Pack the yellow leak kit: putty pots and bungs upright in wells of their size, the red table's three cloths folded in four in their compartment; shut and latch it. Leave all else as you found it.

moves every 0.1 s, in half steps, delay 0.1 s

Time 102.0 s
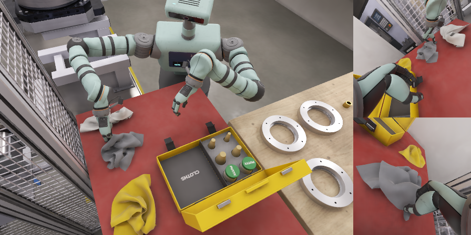C554 R435691368500600500512500401000t513531605i518540605m504541606e395642455 L508660383500600500565500576030t513482605i518439605m503440605e585656407

R506454500500502500500e508482494
R507450498
R509448497500504500500
R509450497500506500500
R509450497
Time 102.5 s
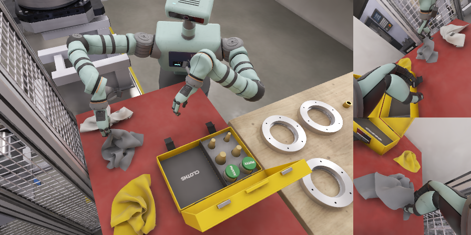C554 R436679367501600500509500400000t513531605i518540605m504541606e396638454 L508660383500600500565500576030t513482605i518439605m503440605e585656407

R509454497499504502500
R509460499
R507466498498504499500
R506474500
R504482501500502500500
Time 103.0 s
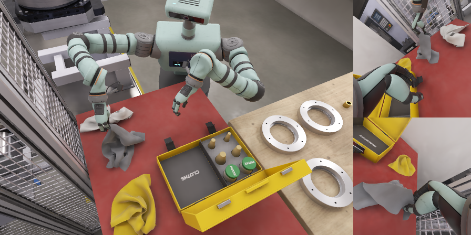C554 R438669366500600500505500400000t513531605i518540605m504541606e398635453 L508660383500600500565500576030t513482605i518439605m503440605e585656407

R504490501
hold
hold
R501496503
hold
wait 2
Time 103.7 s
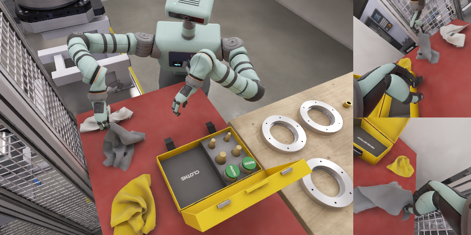C554 R438668365500600500505500400000t513531605i518540605m504541606e399635452 L508660383500600500565500576030t513482605i518439605m503440605e585656407

R508494496 L495500503500498500500t500501500i500499500m500499500
R512490489 L487502502500494500500t500504500i500496500m500496500
R517486480500502500500 L478506503500492500500
R521482475 L471508505500490500500e470504497
R524480470499502502500 L465510506500486500500t500502500e465504497
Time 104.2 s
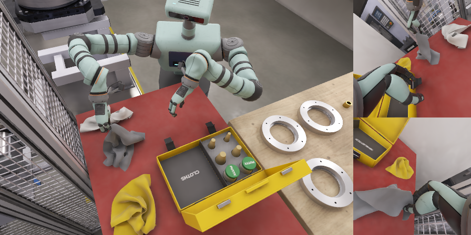C554 R441665361501600500504500400000t513531605i518540605m504541606e402634448 L503662383501600500560499580036t513485605i518436605m503436605e581656407

R527480467499504502500 L461510504499484502500
R530480465 L459510504499486502500
R532484466498502499500 L460510506498486499500
R534490467 L460512506498486499500
R536494467 L458512506499486502500
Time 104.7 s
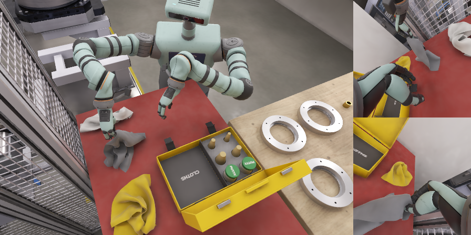C554 R449662351500600501502501400000t513531605i518540605m504541606e411632438 L492666384501600500548500588038t513486605i518436605m503436605e570653407

R538498468 L459512504499486502500
R538500468 L461510504499486502500
R532498472 L467508506499486502500
R528498479 L473506506498488499500
R521498486 L480504504498492499500e473508506
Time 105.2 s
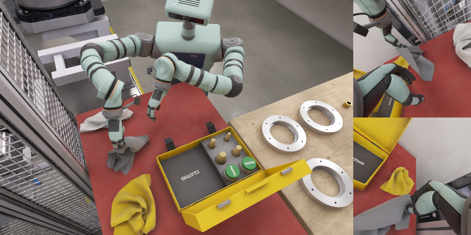C554 R457662342500600501502501400000t513531605i518540605m504541606e420633430 L481669384501600500536500593038t513486605i518436605m503436605e560651409

R516498490 L486502504499496502500
L495500503
hold
hold
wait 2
L499502496500504500500
